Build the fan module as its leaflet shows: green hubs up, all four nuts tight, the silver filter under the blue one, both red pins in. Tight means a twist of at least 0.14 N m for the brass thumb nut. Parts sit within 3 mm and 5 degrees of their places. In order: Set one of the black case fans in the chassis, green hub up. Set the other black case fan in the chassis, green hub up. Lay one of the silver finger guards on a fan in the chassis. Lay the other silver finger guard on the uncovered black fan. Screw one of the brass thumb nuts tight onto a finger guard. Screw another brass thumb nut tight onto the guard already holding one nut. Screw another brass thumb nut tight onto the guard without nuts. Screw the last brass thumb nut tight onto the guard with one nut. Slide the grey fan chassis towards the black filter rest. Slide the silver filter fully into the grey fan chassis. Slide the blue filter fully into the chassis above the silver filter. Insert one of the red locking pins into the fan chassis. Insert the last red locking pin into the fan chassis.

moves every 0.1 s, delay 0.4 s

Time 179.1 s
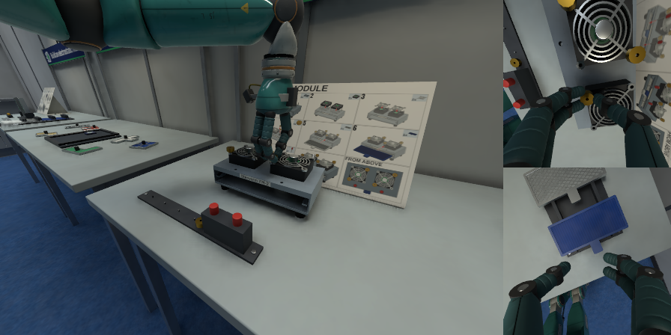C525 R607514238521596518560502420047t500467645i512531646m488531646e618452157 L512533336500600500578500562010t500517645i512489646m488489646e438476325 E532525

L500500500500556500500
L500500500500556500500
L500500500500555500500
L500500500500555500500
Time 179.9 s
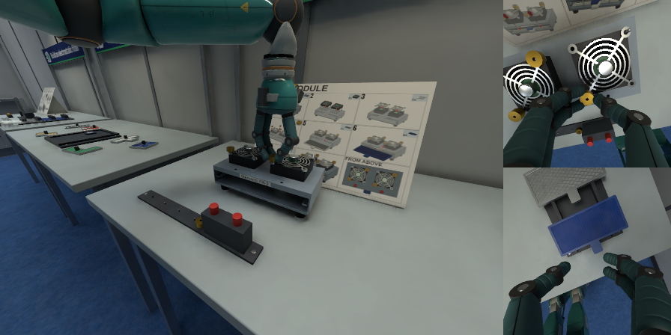C525 R607514238521596518560502420047t500467645i512531646m488531646e618452157 L512533336500600499555499417010t500517645i512489646m488489646e438475325 E532525

L500500500500556501500
L500500500500556501500i500508497
L500500500500555500500
L500500500500551500500
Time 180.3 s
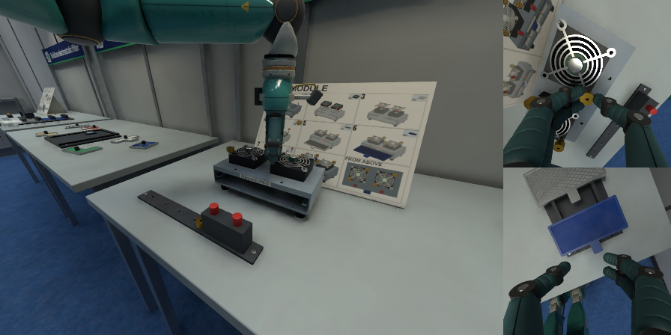C525 R607514238521596518560502420047t500467645i512531646m488531646e618452157 L512533336500600500476500403010t500517645i512489646m488489646e438474325 E532525

L500500500500532500500
L500500500500512500500
hold
hold
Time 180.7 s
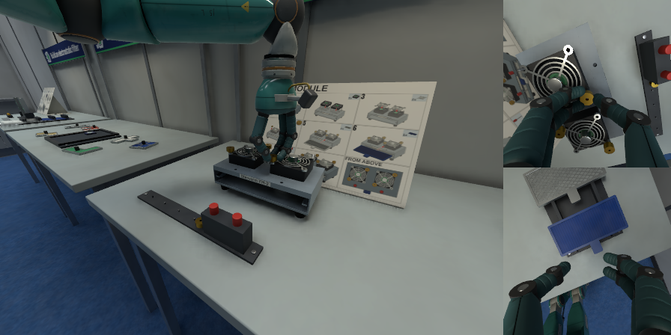C525 R607514238521596518560502420047t500467645i512531646m488531646e618452157 L512533336500600500412500453010t500517645i512489646m488490646e438473325 E532525

L500500500500499500500t500493498i500506498m500505498
L500500500500496500500t500498499i500502499m500502499
L500500500500488500500t500501500i500499500m500499500
L500500500500477500500t500502500i500498500m500498500
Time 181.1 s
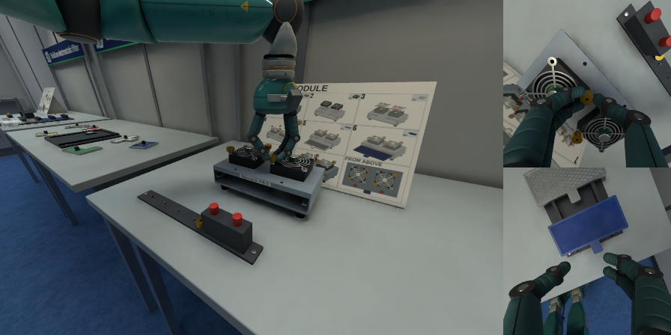C525 R607514238521596518560502420047t500467645i512531646m488531646e618452157 L512533336500600500402500480010t500516645i512489646m488490646e438473325 E532525

L500500500500463500500t500503500i500497500m500497500
L500499500500452500500t500504500i500495500m500496500
L500499500500447500500t500505500i500492500m500492500e500498500
L500500499500445499500t500502500
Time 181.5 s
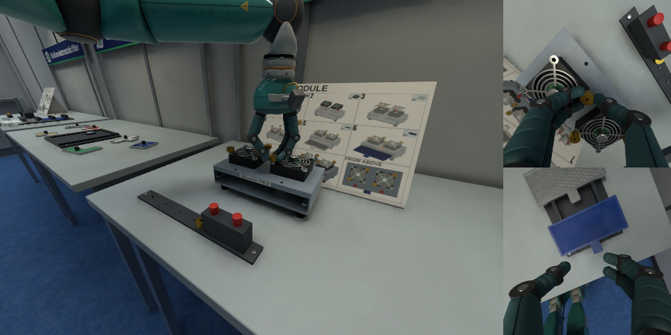C525 R607514238521596518560502420047t500467645i512531646m488531646e618452157 L512533336500600500404500472012t500518645i512488646m488488647e438473325 E532525

L500500499500445499500
L500500500500445499500t500499500m500498500
L500500501500445500500
L500500500500445500500
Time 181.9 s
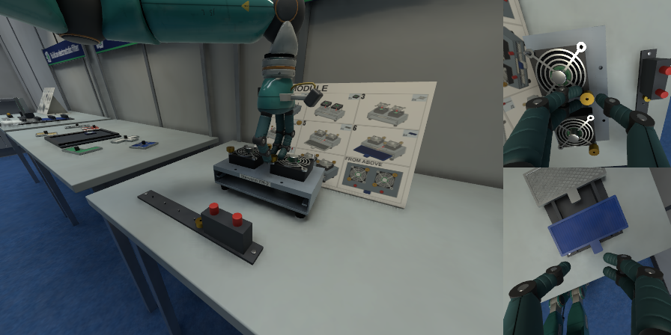C525 R607514238521596518560502420047t500467645i512531646m488531646e618452157 L512533336499600500442500419021t500522645i512483646m488484647e439473325 E532525

L500500500500445499500
L500500500500446499500
L500500500500446500500
L500500500500445500500e500498500
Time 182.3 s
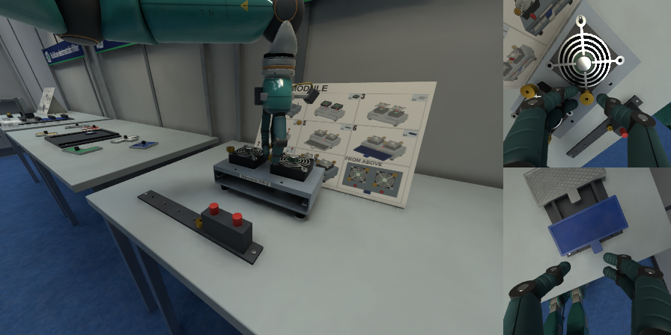C525 R607514238521596518560502420047t500467645i512531646m488531646e618452157 L512533336500600500521500402026t500522645i512479646m488479647e438474325 E532525

L500500500500445499500
L500500500500445499500
L500501500499445500500
L500500500500446500500
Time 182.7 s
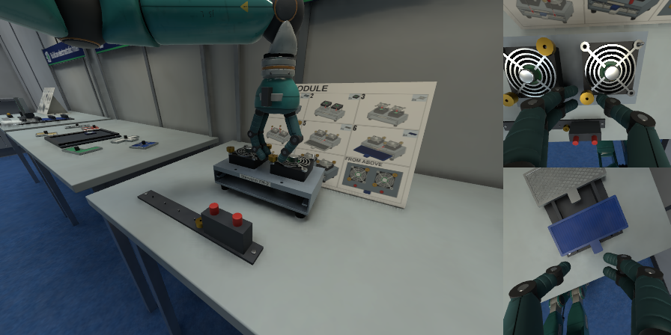C525 R607514238521596518560502420047t500467645i512531646m488531646e618452157 L512533336500600500586500448026t500522645i512479646m488479647e438475325 E532525

L500500500500446499500
L500500500500445499500
L500500500500445500500
L500500500500445500500
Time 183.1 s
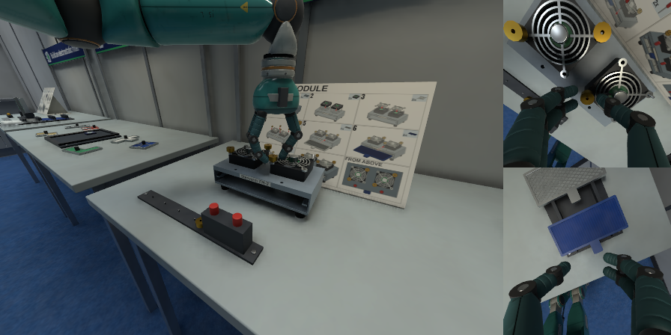C525 R607514238521596518560502420047t500467645i512531646m488531646e618452157 L512533336500600500596500528026t500522645i512479646m488479647e438475325 E532525

L500500500500446499500
L500500499500446499500
L500500500499445500500e501499500
L500500500499445500500
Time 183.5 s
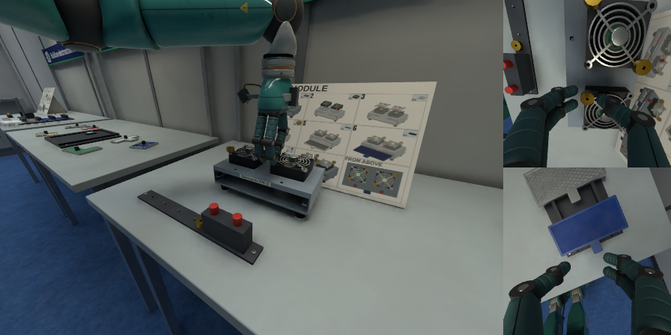C525 R607514238521596518560502420047t500467645i512531646m488531646e618452157 L512533336500600500544500590026t500522645i512479646m488479647e438476325 E532525

L500500500500445500500
L500501500500445500500
L500500500500446499500
L500499500500449499500
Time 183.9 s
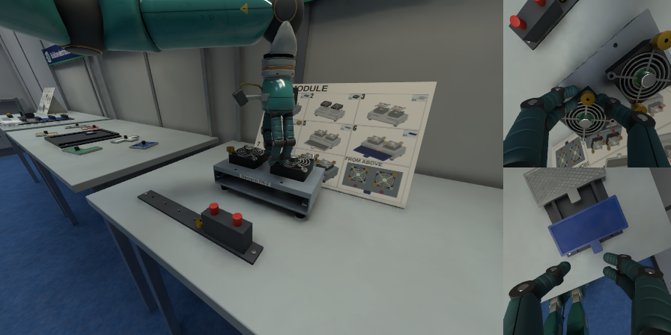C525 R607514238521596518560502420047t500467645i512531646m488531646e618452157 L512533336500600500464500593026t500522645i512479646m488479647e438477325 E532525

L500499500500468500500
L500500500500489500500
hold
L500500500500500500500
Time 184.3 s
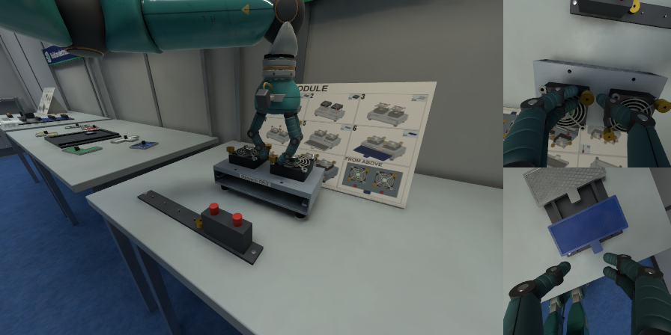C525 R607514238521596518560502420047t500467645i512531646m488531646e618452157 L512533336500600500407500537026t500522645i512479646m488479647e438478325 E532525

Lt500496500i500504500m500504500
Lt500495500m500505500
Li500504500m500505500
L500500500500501500500t500495500i500505500m500505500
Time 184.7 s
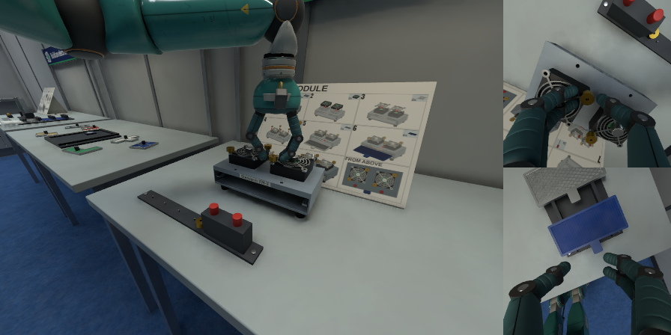C525 R607514238521596518560502420047t500467645i512531646m488531646e618452157 L512533336500600500400500510026t500522645i512479646m488479647e438478325 E532525

Lt500501500m500505500
Lt500501500i500505500m500505500
L500500500500501500500i500505500m500506500
L500501500500502500500i500505500m500500499
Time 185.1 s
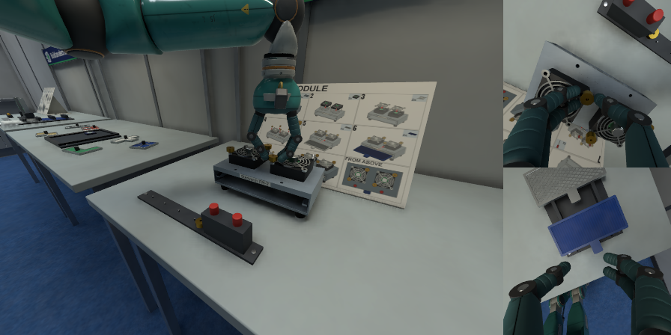C525 R607514238521596518560502420047t500467645i512531646m488531646e618452157 L512533336500600500400500510018t500518646i512483646m488484647e439478325 E532525

L500501500500503500500i500505500
L499501500500508500500t500497499i500501500m500504499
L499500500500516500500t500493498i500503498m500507498
L499500500500532501500
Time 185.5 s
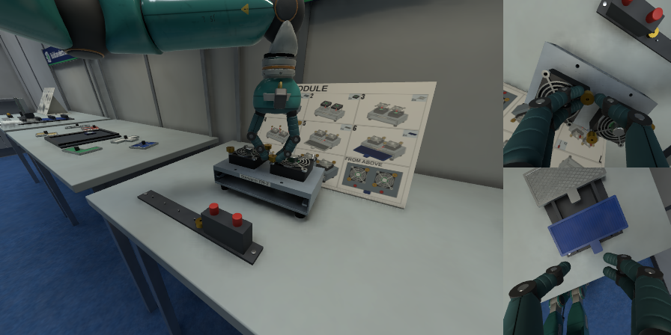C525 R607514238521596518560502420047t500467645i512531646m488531646e618452157 L512533336500600500401500512014t500519646i512488647m488487647e439478325 E532525

L500500501500547501500t500493498i500505498m500507498
L500500501500554500500i500505498m500508498
L500500500500555500500t500493497
L500500500501555500500t500493497i500506498
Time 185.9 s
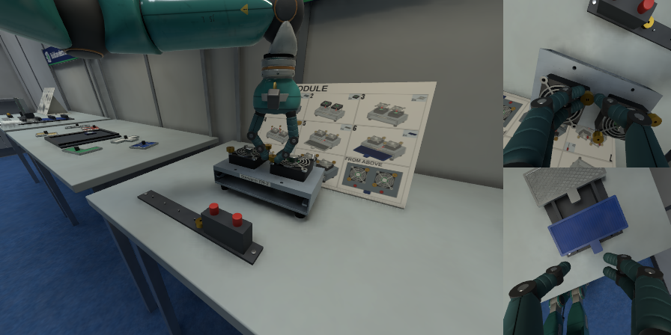C525 R607514238521596518560502420047t500467645i512531646m488531646e618452157 L512533336500600500405500530012t500518645i512489647m488488647e438478325 E532525

L500500500500555500500
L500500500500556501500t500492497
L500500500501556501500
L500500500500555500500i500507497m500507497
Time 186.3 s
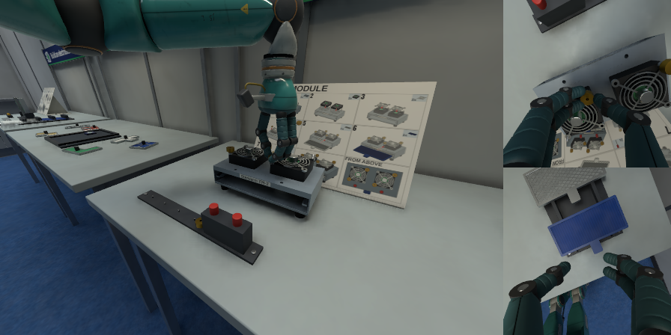C525 R607514238521596518560502420047t500467645i512531646m488531646e618452157 L512533336500600500455500589010t500517645i512489646m488490647e438477325 E532525

L500500500500555500500t500491497
L500500500500555500500
L500500500501556501500
L501500500501555501500
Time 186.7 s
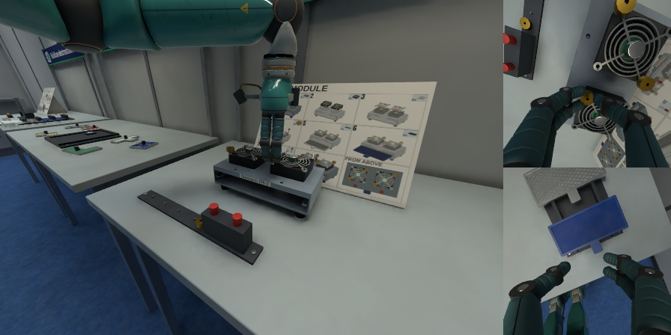C525 R607514238521596518560502420047t500467645i512531646m488531646e618452157 L512533336500600500537500593010t500517645i512490646m488490647e438476325 E532525

L501500500500555500500t500490496i500507497
L501500500500555500500
L500500500500556500500
L500500499500556500500i500508497m500508497
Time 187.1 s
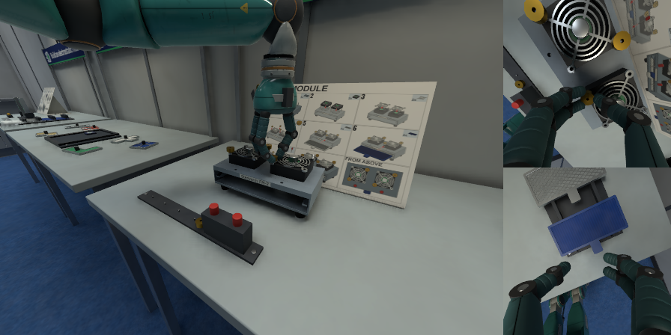C525 R607514238521596518560502420047t500467645i512531646m488531646e618452157 L512533336500600500593500536010t500517645i512490646m488490646e438476325 E532525

L500500499500555501500
L500500499500555501500t500492497i500507497m500506497
L500500499500555500500t500491497i500508497m500507497
L500500499500555500500m500508497
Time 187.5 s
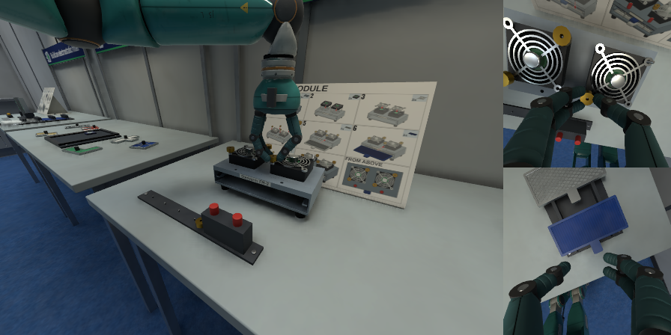C525 R607514238521596518560502420047t500467645i512531646m488531646e618452157 L512533336500600500589500455010t500517645i512490646m488490647e438475325 E532525

L500500500500556500500
L500500500500556501500
L500500500500555501500
L500500499500555500500
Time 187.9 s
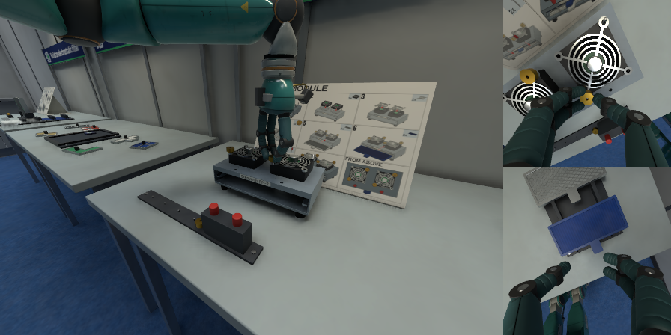C525 R607514238521596518560502420047t500467645i512531646m488531646e618452157 L512533336500600500527500404010t500516645i512489646m488489646e438474325 E532525

L500500499500555500500
L500500500500555500500
L500500500500552501500
L500500500500533501500
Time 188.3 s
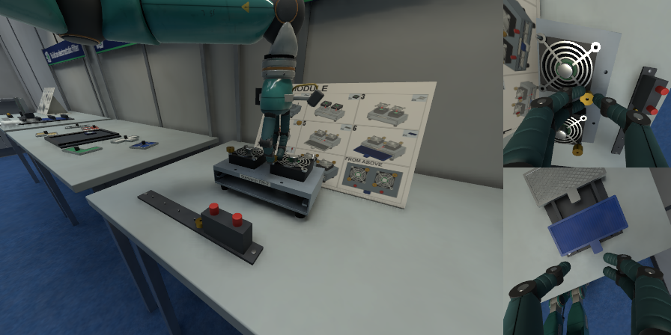C525 R607514238521596518560502420047t500467645i512531646m488531646e618452157 L512533336500600500447500415010t500516645i512490646m488490647e439474325 E532525

hold
hold
hold
L500500499500499500500t500495498i500504498m500504498
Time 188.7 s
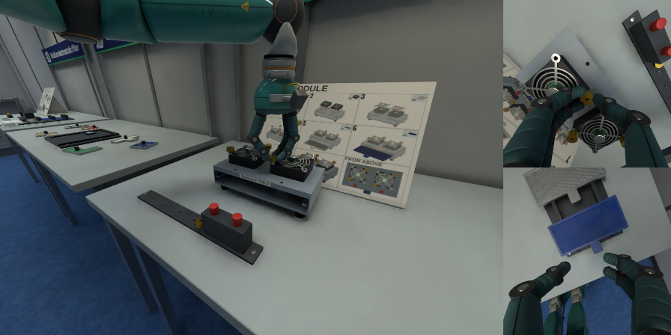C525 R607514238521596518560502420047t500467645i512531646m488531646e618452157 L512533336500600500402500479010t500517645i512490646m488490647e439473325 E532525

L500500499500497500500t500501500i500501500m500501500
L500500500500488500500t500502500i500498500m500499500
L500500500500477499500t500503500i500497500m500497500
L500500500500463499500t500503500i500496500m500496500
L499500500500452500500t500505500i500491500m500491500
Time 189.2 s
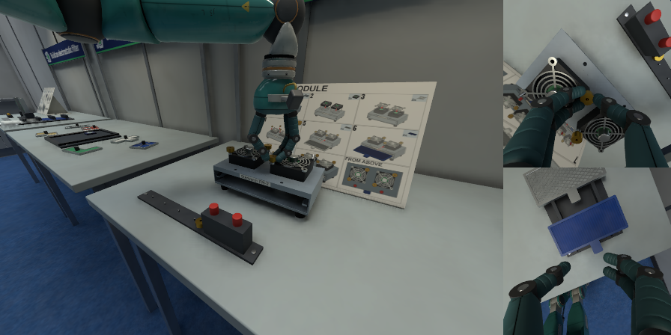C525 R607514238521596518560502420047t500467645i512531646m488531646e618452157 L512533336499600500402499479010t500517645i512490646m488489647e439473325 E532525

L500500500500447500500t500503500i500492500m500491499e500498500
L500500500500445499500t500501500m500494500
L500499500500445499500t500499500m500498500
L500500500500445500500
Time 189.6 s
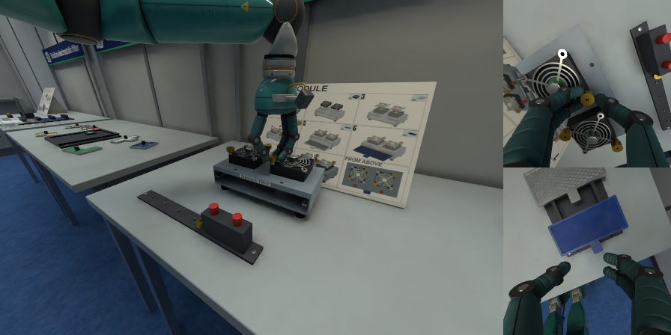C525 R607514238521596518560502420047t500467645i512531646m488531646e618452157 L512533336500600500415500448017t500520645i512487646m488486647e438474325 E532525

L500500500500445500500
L500500500500445499500
L500500500500446499500
L500500500500446500500
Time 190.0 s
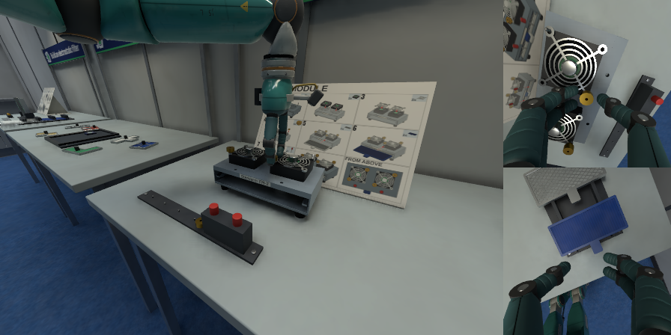C525 R607514238521596518560502420047t500467645i512531646m488531646e618452157 L512533336500600500480500402027t500523645i512479646m488478647e438474325 E532525

L500500500500445500500
L500500500500445499500
L500500500500446499500e499499500
L500500500500446499500
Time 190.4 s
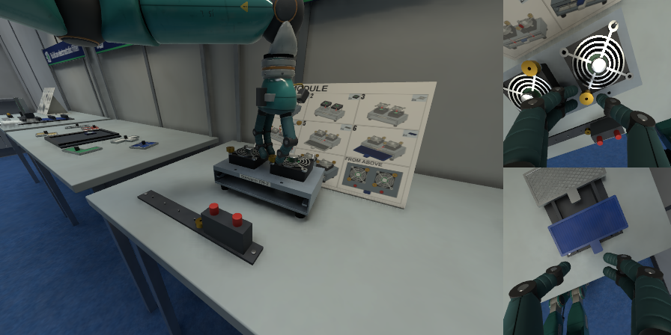C525 R607514238521596518560502420047t500467645i512531646m488531646e618452157 L512533336500600500566500425026t500522645i512479646m488479647e438475325 E532525

L500500500500445500500
L500501500499445500500
L500500500500445499500
L500500500500445499500
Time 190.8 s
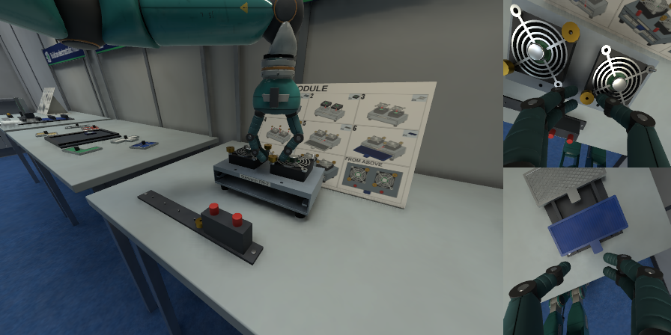C525 R607514238521596518560502420047t500467645i512531646m488531646e618452157 L512533336500600500599500487026t500522645i512479646m488479647e438475325 E532525

L500500500500445500500
L500500500499446500500
L500500500500446500500
L500500500500445500500e500499500
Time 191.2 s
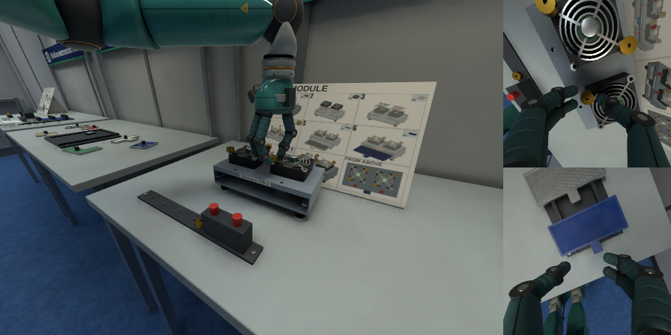C525 R607514238521596518560502420047t500467645i512531646m488531646e618452157 L512533336500600500577500564026t500522645i512479646m488479647e438476325 E532525

L500500500500445499500
L500500500500445499500
L500500500500445500500
L500500500500446500500
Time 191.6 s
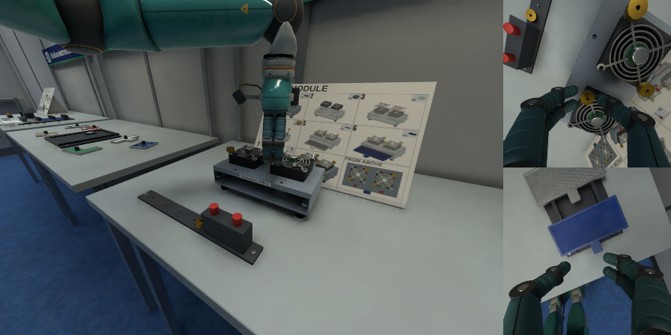C525 R607514238521596518560502420047t500467645i512531646m488531646e618452157 L512533336500600500505500600026t500522645i512479646m488479647e438477325 E532525

L500500500500446499500
L500500500500449499500
L500500500500468500500
L500500500500488500500
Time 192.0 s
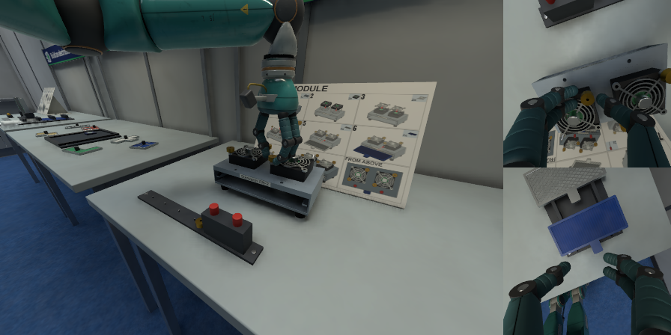C525 R607514238521596518560502420047t500467645i512531646m488531646e618452157 L512533336500600500430500571026t500522645i512479646m488479647e439478325 E532525

L500500500
hold
Lt500496500i500504500m500504500
Lt500495500m500505500
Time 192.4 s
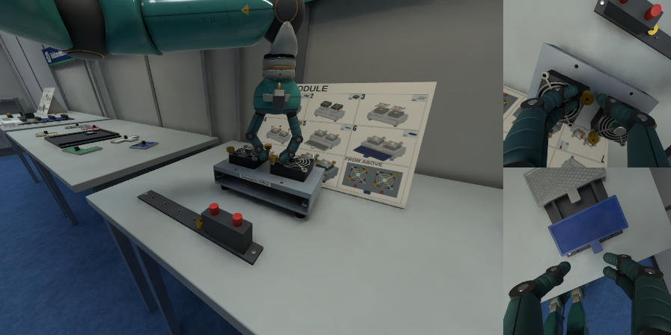C525 R607514238521596518560502420047t500467645i512531646m488531646e618452157 L512533336500600500401500512026t500522645i512479646m488479647e439479324 E532525

L500500500500501500500t500495500i500504500m500505500
Lt500495500i500505500m500505500
Lt500501500m500505500
L500500500500501500500t500501500i500505500m500505500
Li500505500m500505500
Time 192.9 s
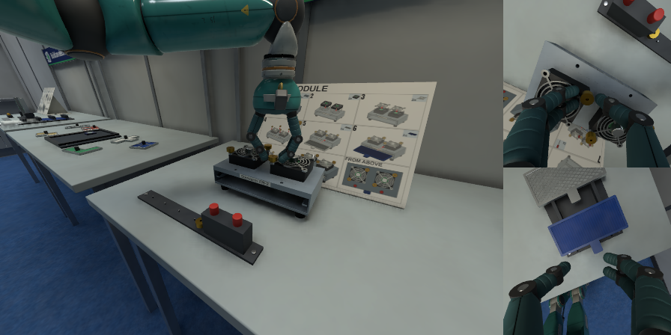C525 R607514238521596518560502420047t500467645i512531646m488531646e618452157 L512533336500600501400500510019t500519645i512482646m488482647e439479324 E532525

L500500500500502500500i500505500m500500499
L500500500500503500500i500505500m500499499
L500500500500508500500t500497499i500501499m500504499
L500500500500516500500t500493497i500503498m500507498
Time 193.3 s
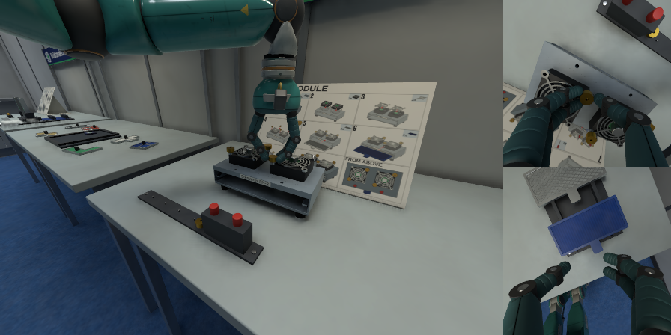C525 R607514238521596518560502420047t500467645i512531646m488531646e618452157 L512533336500600501401500511015t500518646i512486646m488486647e438479325 E532525

L499501500500532501500i500504498
L500500500500547501500t500492497i500505498
L500500501500554501500m500507498
L500500501500555500500i500505498
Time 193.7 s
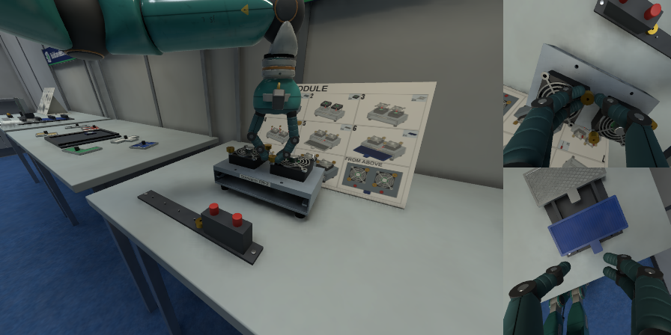C525 R607514238521596518560502420047t500467645i512531646m488531646e618452157 L512533336500600501402500518014t500519646i512489647m488487646e438479325 E532525

L500500500500555500500
L500500500500555500500
L501500500500556501500
L501500500501556501500
